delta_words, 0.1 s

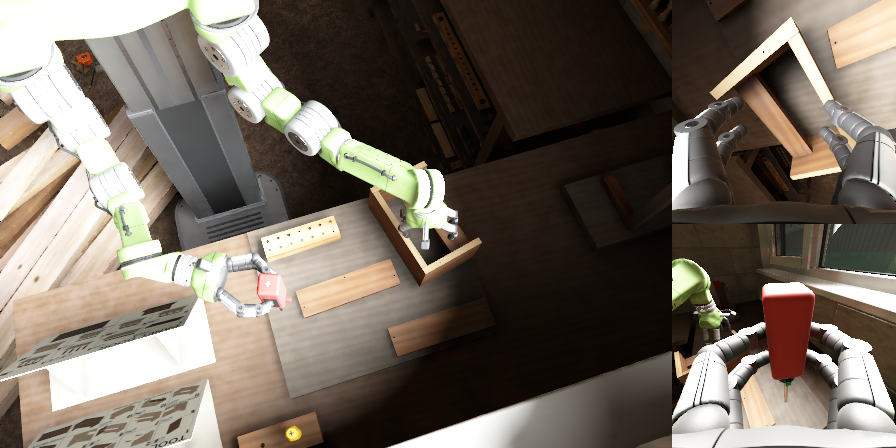R -149 988 269, 96 17 -20, -21 -1 -98, 35, tips 19 -23 145, 18 28 147, -18 28 146, -18 -23 144. L 205 1202 483, 20 98 5, -97 19 12, 89, tips 18 53 147, 18 -53 146, -18 -53 147, -18 53 147. Base. Camera 2208, -2 92 38, 100 2 0

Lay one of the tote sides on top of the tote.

R up 1 away 1 tipaway 0 close 15t500538479i499446465m499446466r499549468 L left 22 up 7 near 28 tipaway 7 cw 21 tipright 3 open 1t500500500i500501500m500500500r500500499 B500500500
